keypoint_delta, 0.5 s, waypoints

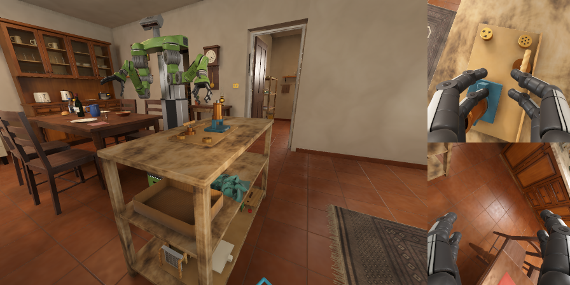R -787 -24 1353, -34 71 -62, -77 -58 -25, 126, tips 18 -74 147, 18 74 147, -18 74 147, -18 -74 147. L -71 57 1025, 0 89 -46, -97 11 20, 35, tips 18 26 147, 18 -25 146, -18 -24 146, -18 24 146. Base. Camera 1083, 0 30 95, 100 2 0

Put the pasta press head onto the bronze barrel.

R500500500500500500499500500 L423582406499520625498532594t500500500i500500500m500498501r500502500 B500500500
